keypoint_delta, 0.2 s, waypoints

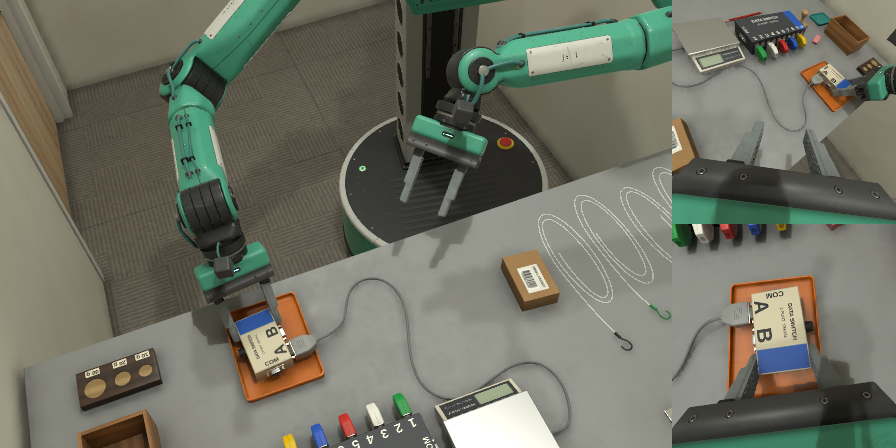R -202 978 603, 24 85 -47, -90 2 -43, 60. L 74 847 729, -39 68 -63, -90 -12 42, 52. Camera 1002, -6 77 63, 100 7 0

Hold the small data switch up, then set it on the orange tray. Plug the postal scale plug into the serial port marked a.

R501502501491500496509500504 L500500500
